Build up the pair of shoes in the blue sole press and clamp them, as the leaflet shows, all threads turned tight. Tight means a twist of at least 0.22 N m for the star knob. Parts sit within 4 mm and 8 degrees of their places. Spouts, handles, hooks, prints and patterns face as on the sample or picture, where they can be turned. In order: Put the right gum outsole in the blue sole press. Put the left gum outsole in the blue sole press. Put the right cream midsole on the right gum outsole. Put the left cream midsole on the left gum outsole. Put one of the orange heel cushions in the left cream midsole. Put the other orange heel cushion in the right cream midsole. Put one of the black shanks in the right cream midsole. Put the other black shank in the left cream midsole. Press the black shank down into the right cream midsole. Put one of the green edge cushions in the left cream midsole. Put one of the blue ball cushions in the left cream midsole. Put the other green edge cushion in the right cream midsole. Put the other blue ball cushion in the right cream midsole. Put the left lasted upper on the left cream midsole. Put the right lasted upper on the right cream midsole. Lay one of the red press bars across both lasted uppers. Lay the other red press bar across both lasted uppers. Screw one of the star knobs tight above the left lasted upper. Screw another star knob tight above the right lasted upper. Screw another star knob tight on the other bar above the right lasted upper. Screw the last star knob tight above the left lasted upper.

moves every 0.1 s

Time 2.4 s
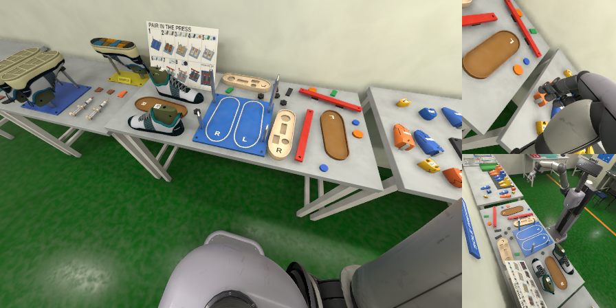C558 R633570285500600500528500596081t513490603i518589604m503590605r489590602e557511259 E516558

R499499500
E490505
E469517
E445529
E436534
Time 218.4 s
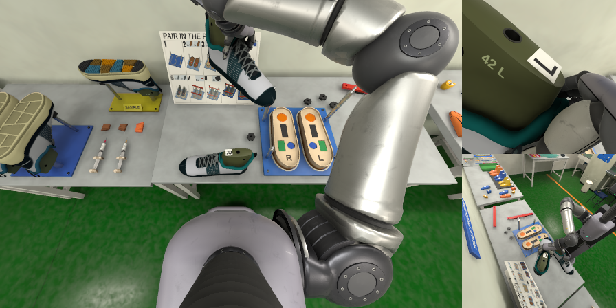C566 R505574370482596521575499567060t512500605i517573605m503572605r490573602e556532296 E500566

B485451500
B482444500
B480439500
B480436499
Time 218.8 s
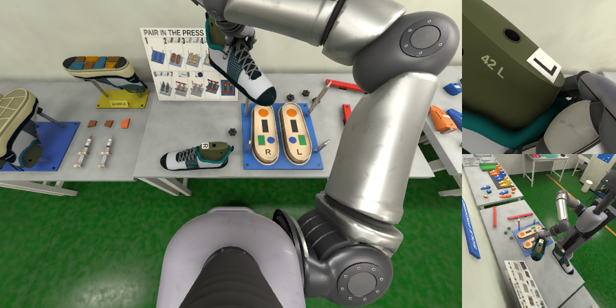C566 R505574370482596521575500567060t512500605i517573605m503572605r490573602e555532296 E500566

B480435499
B480437500
B481441500
B483448500
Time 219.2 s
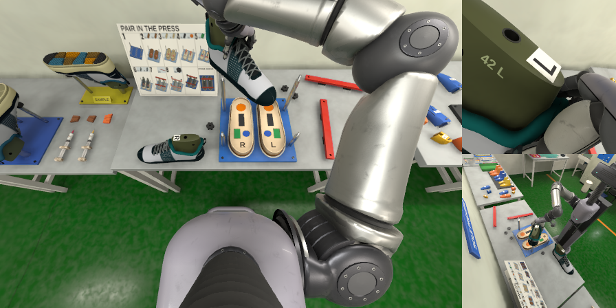C566 R505574370481596521575500567060t512500605i517573605m503573605r490573602e554532297 E500566

B486457500
B490467500
B493478500
hold
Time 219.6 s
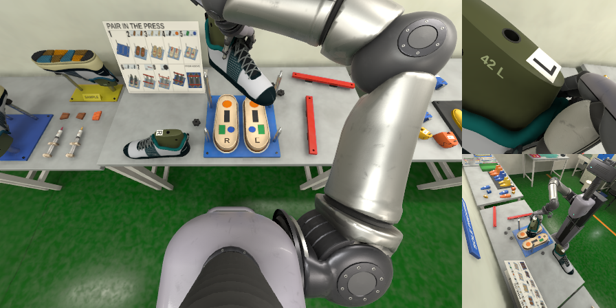C566 R504574370481596521575500567060t512500604i517573605m503573605r490573602e553532297 E500566

hold
hold
hold
hold
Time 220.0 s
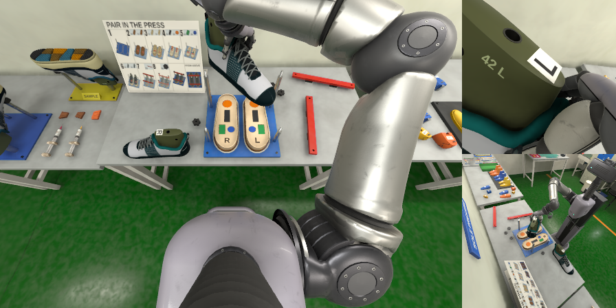C566 R505574370482596521575500567060t512500604i517573605m503572605r490573602e555532296 E500566

hold
hold
hold
hold
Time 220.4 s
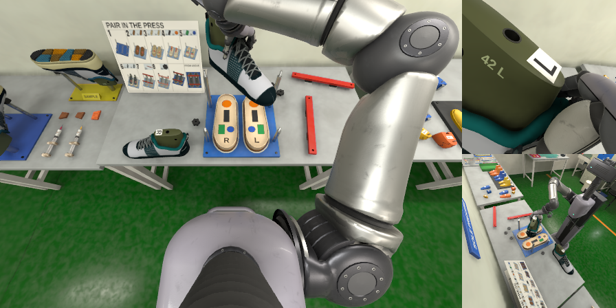C566 R505574370481596521575500567060t512500604i517573605m503573605r490573602e555532297 E500566

hold
hold
R506503498500506500500
R512511498500513500500
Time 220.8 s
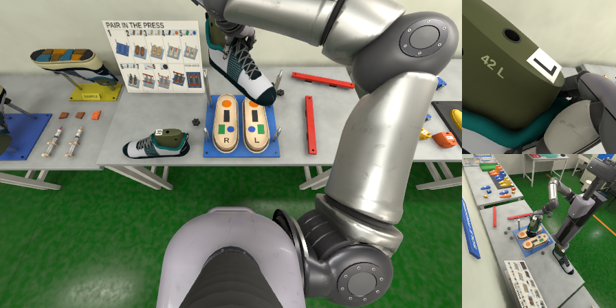C566 R505574370482596521575500566060t512500604i517573605m503572605r490573602e555532297 E500566

R519521498500519500500
R524527498500521500500
R527532498500522500500e503513507
R529536498500523500500e504517508
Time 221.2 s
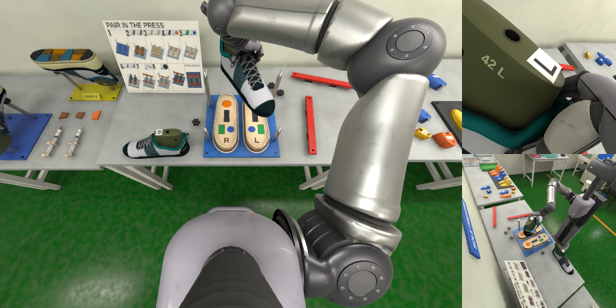C566 R513584370487596525589500546060t512500604i517573605m503573605r490573602e555534298 E500566

R529540498500523500500
R529543499500522500500
R527547499501521499500
R525550498501521499500e499527511
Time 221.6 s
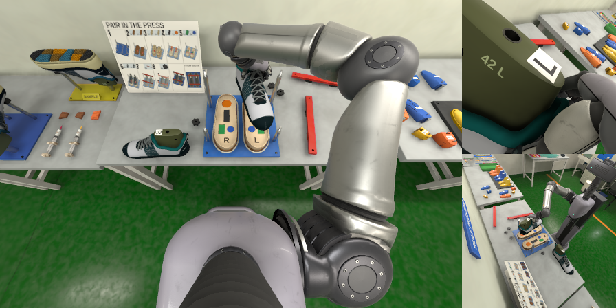C566 R523599370494596527598500521060t512500604i517573605m503573605r490573602e555541301 E500566

R521554498500519499500
R517554498500516500500
R511548498500511500500
R505538498500507500500
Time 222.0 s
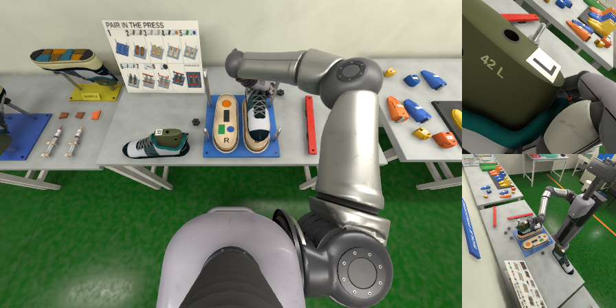C566 R530619370500596528600500501060t512500605i517573605m503573605r490573602e554551305 E500566

R501522498
hold
R499499498
hold
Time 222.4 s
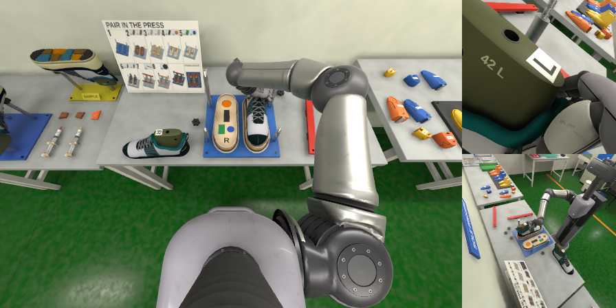C566 R531625370501596528600500498060t512500604i517573605m503572605r490573602e553555306 E500566

hold
Rt501541493i501476497m500489499r499495500
R498498498499499499500
R498501498497498498500
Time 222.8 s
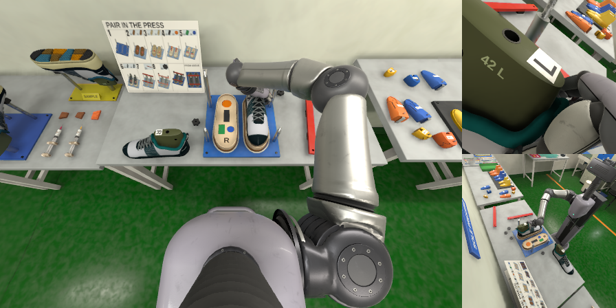C566 R531625370501596527600500499061t511500604i517573605m503573605r489573603e552555306 E500566

R498504498
R498506498498499498500
R499506498
R499505498
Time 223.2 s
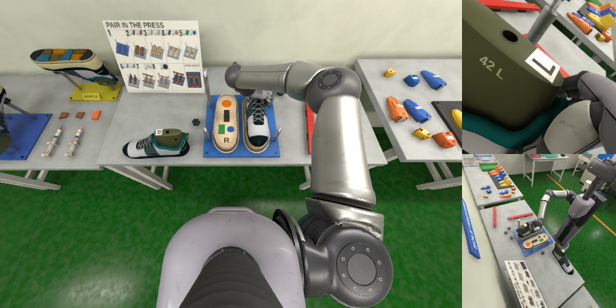C566 R530628370502597525600498500060t511500604i518573605m503573605r489573603e551556307 E500566

R499504498
hold
hold
R499498499
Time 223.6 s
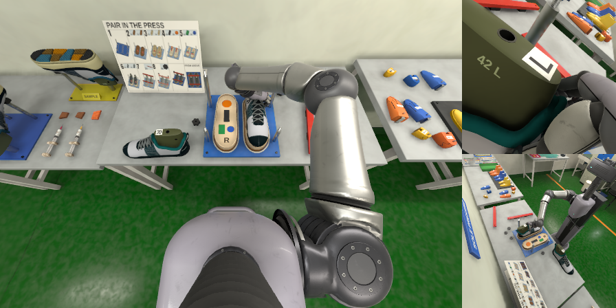C566 R530629370503597525600497500061t512500604i518573606m503573605r489573603e550557307 E500566

R499495499e504503500
R499494498501501500500e502502501
R499494498502502500500e501501501
R499495498502503500500e498499501
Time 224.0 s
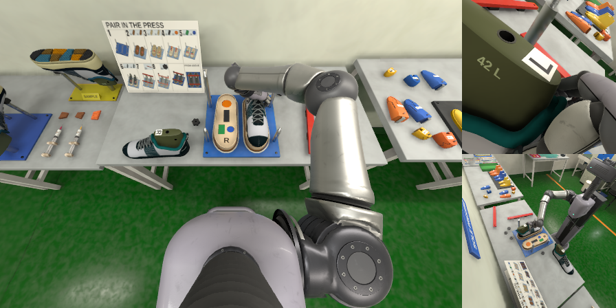C566 R530629370503597525600497499060t511500604i518573606m503573605r489574603e551558307 E500566

R499497498502502500500t503541493i500476496
R499500498
R499501499
hold
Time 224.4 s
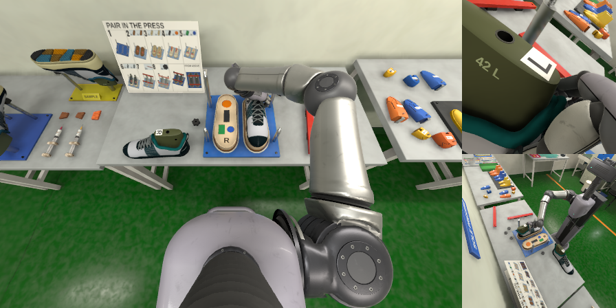C566 R530630370503596526600497497061t511500604i518573605m503573605r489574602e550558307 E500566

hold
hold
R499497498501501500500
R499495498t505541493m500488498
R499495498501502500500
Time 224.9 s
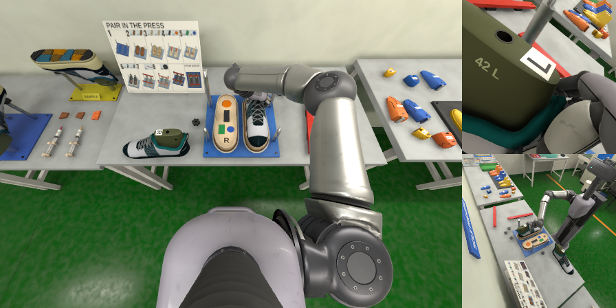C566 R530629370504596526600497497060t511500604i518573605m503573605r489574602e550558307 E500566

R500496498501503500500
R500498498
R499500499
R499500499
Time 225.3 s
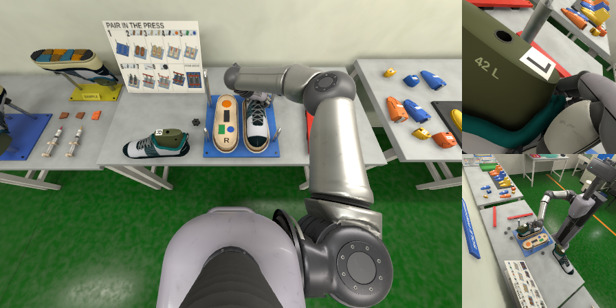C566 R530630370504596527600497495061t511500604i518573605m503573605r489574602e550558307 E500566

hold
hold
R499497498501501500500
R498495498
R497495497500503499500
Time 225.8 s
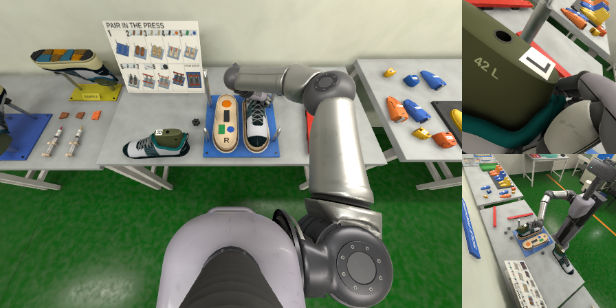C566 R530629370504596527600497495060t511500604i518573605m503573605r489574602e550558307 E500566

R497496496500504499500
R497498496
R497500496
Rt507541493i498476496r500494500
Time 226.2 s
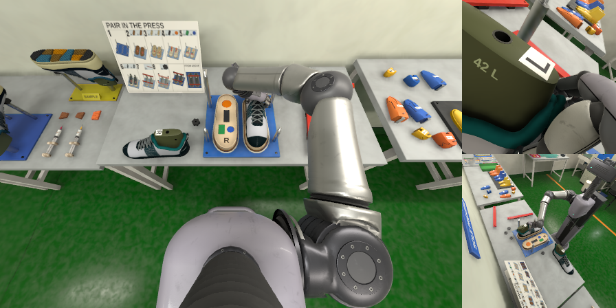C566 R530629369506596526600496492060t511500604i519573605m504573605r489575602e549558307 E500566

R498500497
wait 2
R498497498
R497495498
R497496499501502500500
R497497499
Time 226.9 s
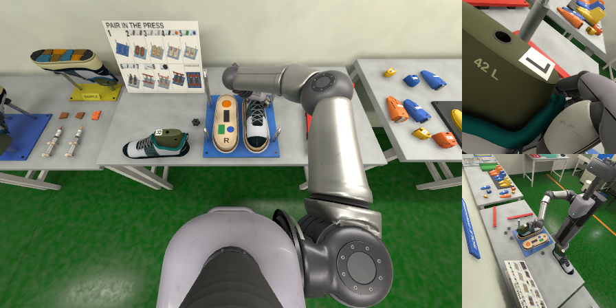C566 R530629369506596526600496492060t511500604i517573605m504573605r490575602e548558307 E500566

R498499499
R498501499501502501500
Rt509541493
hold
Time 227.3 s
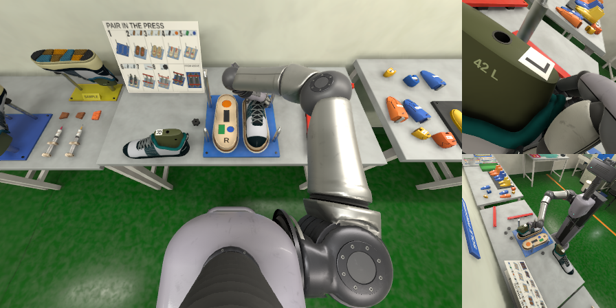C566 R530629370506596527600496491060t511500604i517573605m504573605r490575602e548559308 E500566

hold
R497497499
R497495499
R498494499502500500500
R498494499503498500500
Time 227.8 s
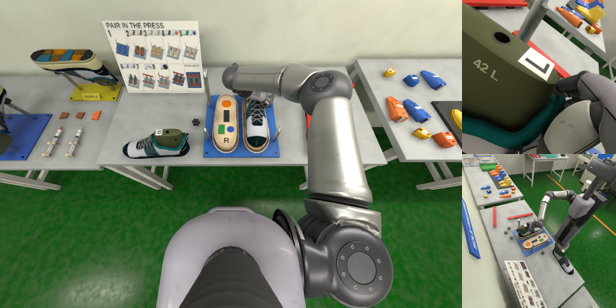C566 R530629369506596528600496492060t511500604i517573605m503573605r489575602e549558307 E500566

R499495499504498500500
R499497500
R499500500502500500500
R499502499
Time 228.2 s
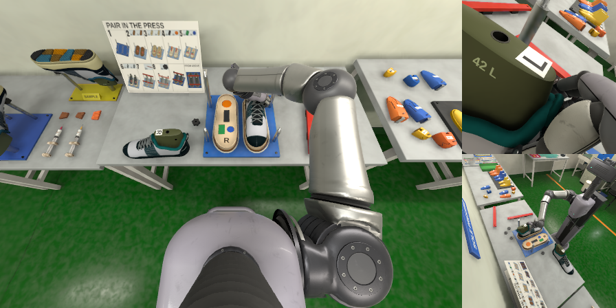C566 R530629370505595530600496494060t512500604i517573605m503573605r489574602e549557307 E500566

hold
hold
hold
R498498499501500500500
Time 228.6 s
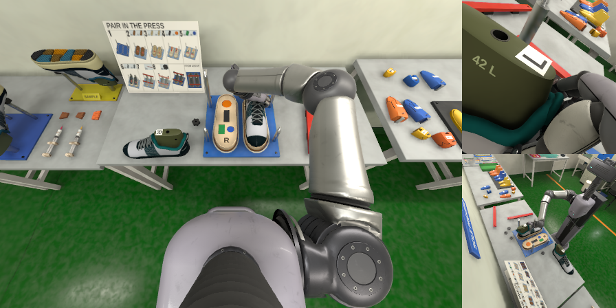C566 R530629370505595530600496495060t513500605i517573605m503573605r489574602e549557307 E500566

R498496498
R498495498
R499494499
R499493500501500500500
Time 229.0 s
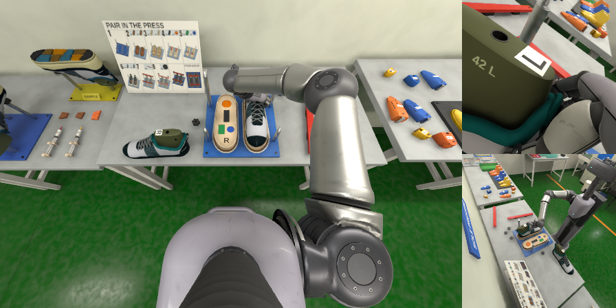C566 R530629370505595531600496496060t513500605i516573605m503573605r489574602e550557307 E500566

R498493500501499500500
R498495501501498500500e503502500
Re503503500
R500498500t500541493r500495500
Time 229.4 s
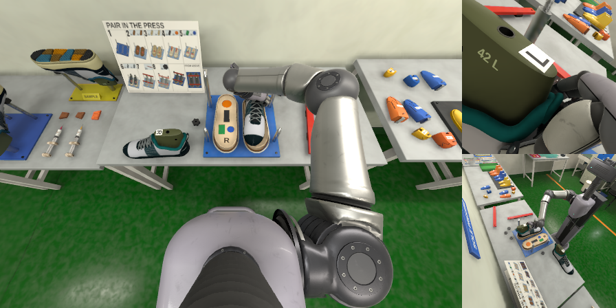C566 R530628370504595531600496498060t518500605i516573605m503572605r489572602e551557307 E500566

R500499500
R499501500
R499502499t498541493i502476496r501495500
R499503499
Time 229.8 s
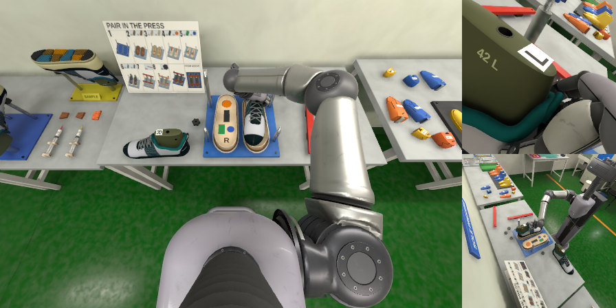C566 R530629371504595532600497497060t517500605i517573605m503572605r489572603e551558307 E500566

R499503499t496541493
R499503499
hold
Rt494541493
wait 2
R499500498500500499500t492538494i501477497m501490499
R499497498501500500500t491536495i501479497m501491499r500496500
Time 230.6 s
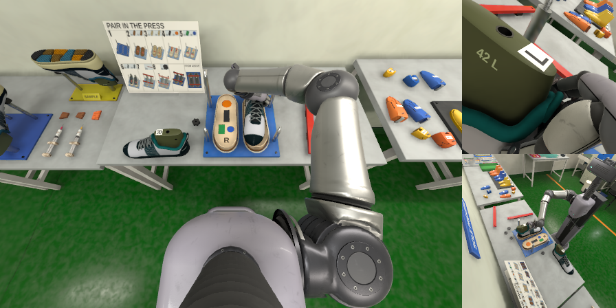C566 R530629371503595532600498497060t516500605i517573605m503572605r489572603e551558307 E500566

R499496498501499500500t491534496m501492499
Rt491533496i501480498
R500497497500497499500t493532496i501481498r501496500
R501498497500496499500i501482498
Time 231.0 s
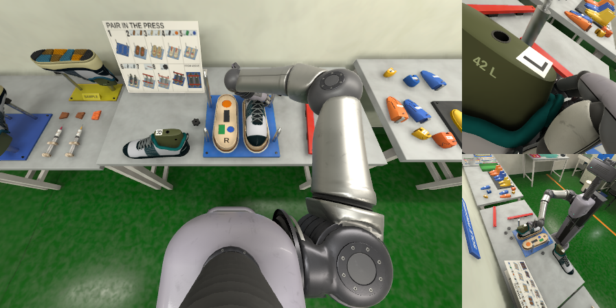C566 R530629370502595532600498498060t509500604i518573605m504572606r490574603e552557307 E500566

R501497498500495499500t498530497r500496500
R501497498501495499500
R501497498501496499500t500530498i500483498
hold
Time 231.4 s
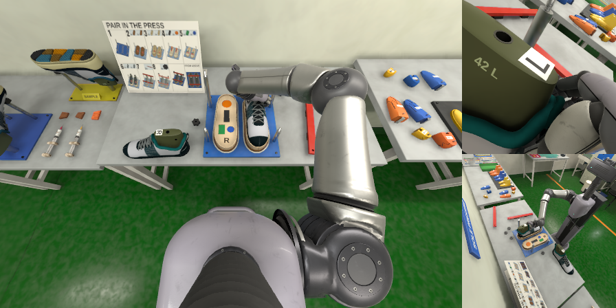C566 R530629370501594533600498502060t509500604i518573605m504572606r489573603e553556306 E500566

R500497499500498500500t501530498m500492499
R500498499
hold
hold
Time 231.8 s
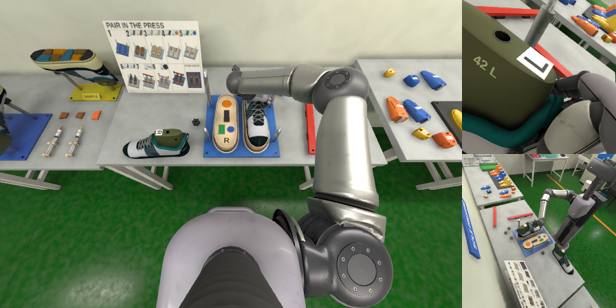C566 R531629370501595532600498504060t510500604i518573605m504572606r489573603e554556306 E500566

Rt501530498m500493499
hold
hold
Rt501530498
hold
R500496498
hold
Rt502530498
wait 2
R499496498501501500500
R499496497
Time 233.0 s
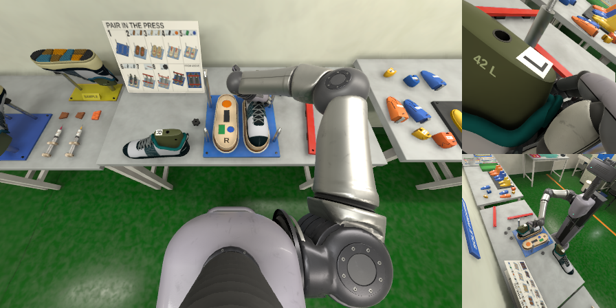C566 R531629370501595533600498504060t511500604i518573605m504572606r489573603e554556306 E500566

R499496497501502500500
Rt503530498i500483498
R499497497500501500500
R499499498499500500500
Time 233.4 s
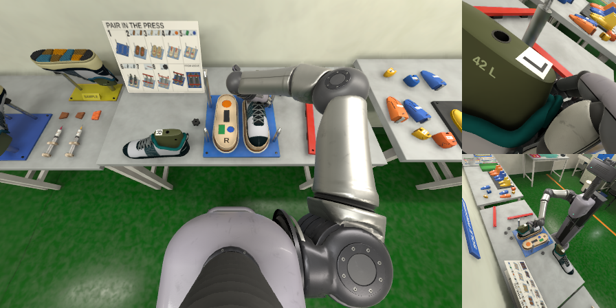C566 R531629369501594533600498502060t511500604i518573605m504572606r490573603e554556306 E500566

R499500498498500500500
R499500499
R499499499
R499499499t504530498
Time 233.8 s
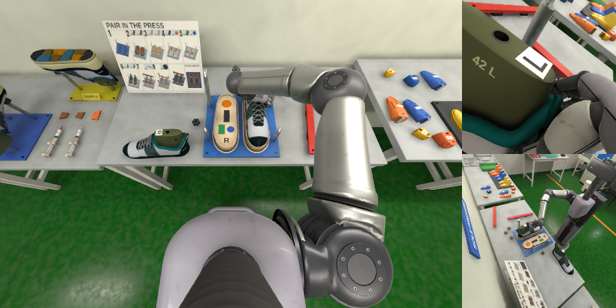C566 R531630370501595531600498502060t511500604i518573605m504572606r490573603e553557306 E500566

hold
hold
R500501499499500500500t503523499i499487499m500495499r500497500
Rt501508501i500496500m500498500r500499500
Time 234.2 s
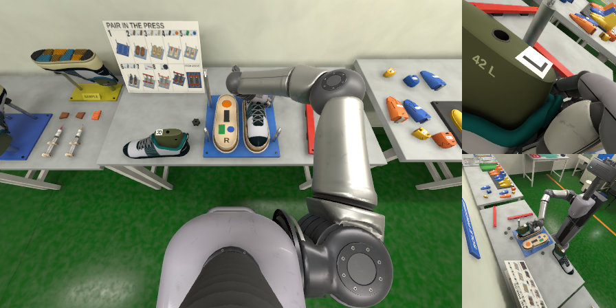C566 R531630370501595531600498502061t512499604i517573605m504572605r490573603e553557307 E500566

Rt499499500i500501500m500501500r500501500
Rt499498500i500502500m500502500r500503500
Rt499498500i500504500m500504500r500504500
R499500499t500497500i500505500m500505500r500505500
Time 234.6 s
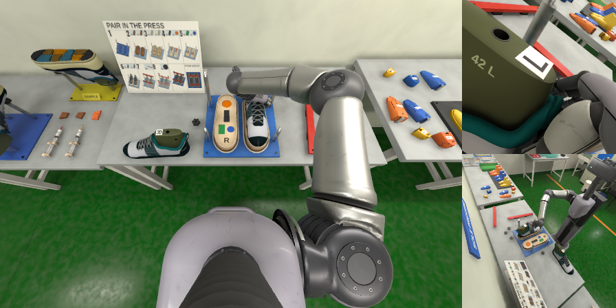C566 R531630370501595530600498502067t511495604i517576605m504575605r490576603e553557307 E500566

Rt501493499i500513500m500515500r500511500
Ri500512499m500514500r500513500
Rt501497499r500510499
Ri500502499
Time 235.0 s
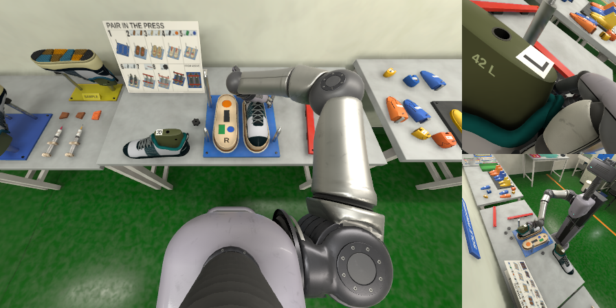C566 R531631370501595530600498502081t512490603i517587605m504589606r490589602e553557307 E500566

hold
Rr500501500
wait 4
R499497498
R499488496
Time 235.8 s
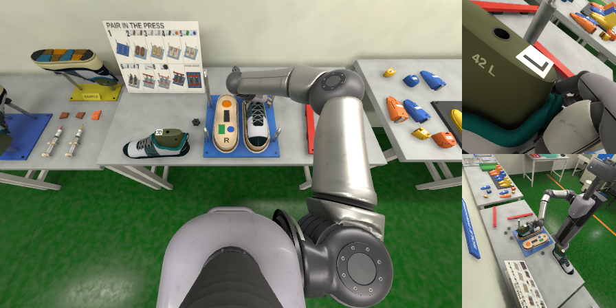C566 R531630370501595530600498502081t512490603i517585605m504589606r489590602e553557307 E500566

R499476492
R499458486e514475491
R499444481e518468487
R499438479500499500500e519466485
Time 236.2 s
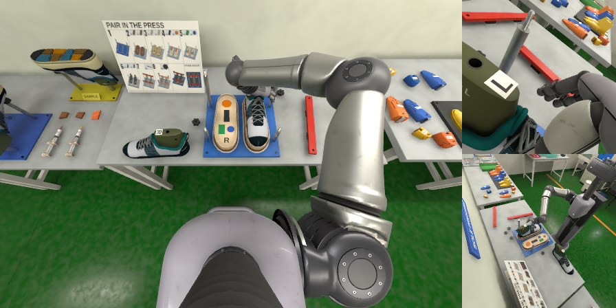C566 R531616365501595531600498502081t512490603i517585605m504589606r489590602e557550304 E500566

R497443479498496500500
R488460480495487499500
R476477480491478499500
R465490478489470498500
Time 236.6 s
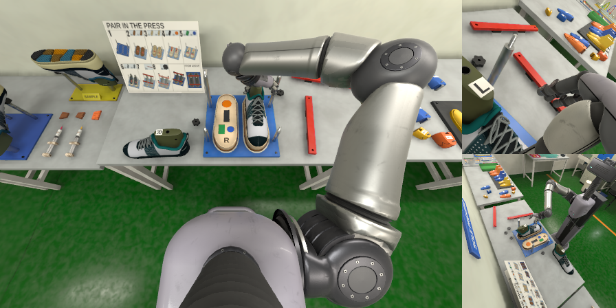C566 R526603359497597524598498519081t512490603i517586605m504589606r489590602e561540300 E500566

R458495475487467497500e495493498
R454497473488466495500e490494500
R452499472488466494500e485496502
R454500473489468493500e482495502
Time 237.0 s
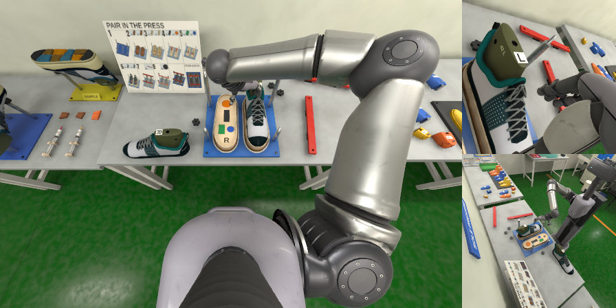C566 R510602349496600508583499556081t512490603i517586605m504589606r489590602e558537299 E500566

R458500475491471493500e482496502
R472500483494481495500
R485499491497490498500
R496500497
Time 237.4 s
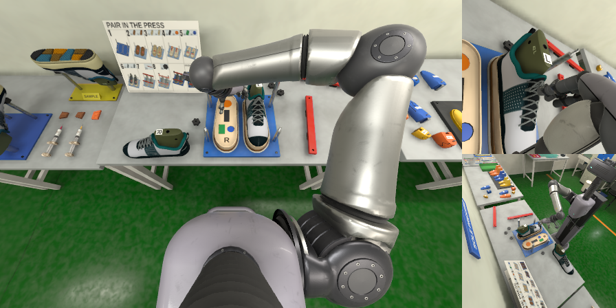C566 R502602344500600501569499573081t512490603i517586605m504589606r489590602e553536300 E500566

hold
hold
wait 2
R499500500
R499500501
